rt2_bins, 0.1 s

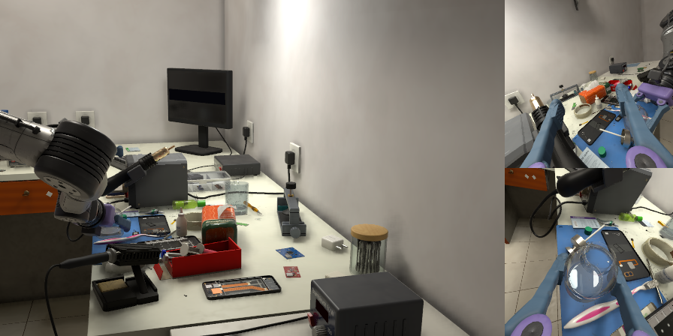R 490 -273 34, 79 34 -50, 40 -92 0, 65. L 585 -173 180, 4 -100 5, -100 -4 0, 84. Camera -400 -1182 449, 85 49 -22, 50 -87 1

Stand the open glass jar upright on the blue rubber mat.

0 128 128 127 128 128 128 52 128 128 128 128 128 128 40
